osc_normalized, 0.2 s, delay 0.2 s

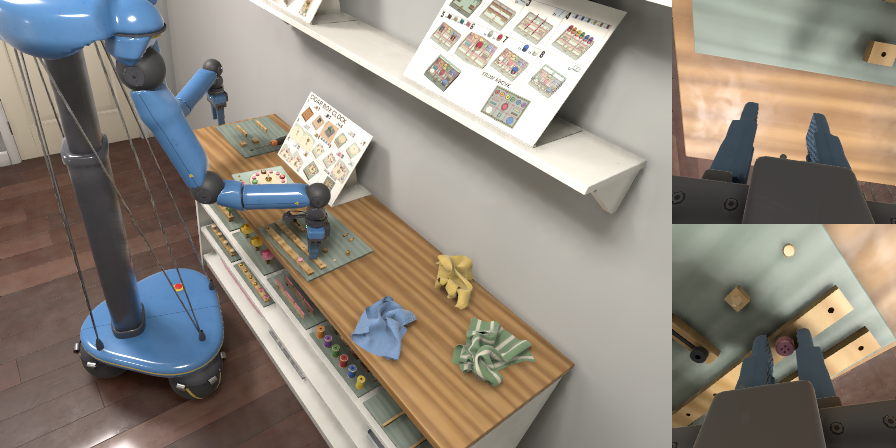R 514 -357 833, 0 0 -100, -19 -98 0, 24. L 336 472 904, 6 4 -100, 25 -97 -3, 44. Base. Camera 117 -1449 1862, 31 73 -61, 94 -32 10

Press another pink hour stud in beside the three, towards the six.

[-0.002, 0.000, 0.048, 0.000, 0.000, 0.000, 1.00, 0.000, 0.000, 0.000, 0.000, 0.000, 0.000, 0.06, 0.000, 0.000, 0.000]
